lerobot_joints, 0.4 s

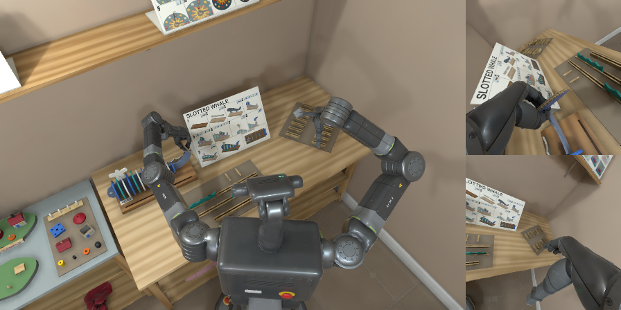R joints 112 38 -57 106 83 -115 63, 409 -157 517, 0 0 -100, 100 0 0, 96, tips 15 -12 123, 21 106 124, 4 106 125, -13 107 122, -28 104 102. L joints 79 39 -59 27 103 -89 -69, 581 400 182, -16 -9 -98, -54 84 1, 0, tips 16 -42 123, 24 -52 125, 7 -49 125, -10 -40 62, -21 -40 56. Torso joints 321. Base. Camera -366 35 1360, 61 9 -79, 8 -100 -4
{"right_j1.pos": 111.8, "right_j2.pos": 37.6, "right_j3.pos": -57.0, "right_j4.pos": 106.4, "right_j5.pos": 82.8, "right_j6.pos": -115.1, "right_j7.pos": 63.5, "right_grip.pos": 100, "right_thumb_x.pos": 15.0, "right_thumb_y.pos": -12.1, "right_thumb_z.pos": 123.1, "right_index_x.pos": 21.1, "right_index_y.pos": 105.7, "right_index_z.pos": 124.2, "right_middle_x.pos": 4.0, "right_middle_y.pos": 106.3, "right_middle_z.pos": 125.3, "right_ring_x.pos": -12.5, "right_ring_y.pos": 106.7, "right_ring_z.pos": 121.6, "right_little_x.pos": -28.1, "right_little_y.pos": 104.4, "right_little_z.pos": 102.2, "left_j1.pos": 78.9, "left_j2.pos": 39.0, "left_j3.pos": -59.4, "left_j4.pos": 26.9, "left_j5.pos": 102.9, "left_j6.pos": -88.5, "left_j7.pos": -68.9, "left_grip.pos": 0, "left_thumb_x.pos": 15.9, "left_thumb_y.pos": -41.7, "left_thumb_z.pos": 123.3, "left_index_x.pos": 23.6, "left_index_y.pos": -52.0, "left_index_z.pos": 124.7, "left_middle_x.pos": 6.7, "left_middle_y.pos": -48.7, "left_middle_z.pos": 124.6, "left_ring_x.pos": -10.0, "left_ring_y.pos": -40.2, "left_ring_z.pos": 61.7, "left_little_x.pos": -21.0, "left_little_y.pos": -39.9, "left_little_z.pos": 56.0, "t1.pos": 321.3, "forward.pos": 0.0, "left.pos": 0.0, "turn_left.pos": 0.0}

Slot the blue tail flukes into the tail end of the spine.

{"right_j1.pos": 112.0, "right_j2.pos": 37.5, "right_j3.pos": -57.0, "right_j4.pos": 106.3, "right_j5.pos": 82.9, "right_j6.pos": -115.2, "right_j7.pos": 63.4, "right_grip.pos": 100, "right_thumb_x.pos": 14.9, "right_thumb_y.pos": -12.0, "right_thumb_z.pos": 123.1, "right_index_x.pos": 21.1, "right_index_y.pos": 105.6, "right_index_z.pos": 124.2, "right_middle_x.pos": 3.9, "right_middle_y.pos": 106.3, "right_middle_z.pos": 125.3, "right_ring_x.pos": -12.6, "right_ring_y.pos": 106.7, "right_ring_z.pos": 121.6, "right_little_x.pos": -28.2, "right_little_y.pos": 104.3, "right_little_z.pos": 102.2, "left_j1.pos": 76.7, "left_j2.pos": 47.2, "left_j3.pos": -62.5, "left_j4.pos": 44.2, "left_j5.pos": 106.9, "left_j6.pos": -82.4, "left_j7.pos": -55.8, "left_grip.pos": 0, "left_thumb_x.pos": 14.9, "left_thumb_y.pos": -49.6, "left_thumb_z.pos": 120.3, "left_index_x.pos": 22.8, "left_index_y.pos": -48.7, "left_index_z.pos": 123.6, "left_middle_x.pos": 6.1, "left_middle_y.pos": -44.5, "left_middle_z.pos": 122.6, "left_ring_x.pos": -10.0, "left_ring_y.pos": -41.2, "left_ring_z.pos": 58.1, "left_little_x.pos": -21.3, "left_little_y.pos": -40.9, "left_little_z.pos": 52.7, "t1.pos": 320.2, "forward.pos": 0.0, "left.pos": 0.0, "turn_left.pos": 0.0}
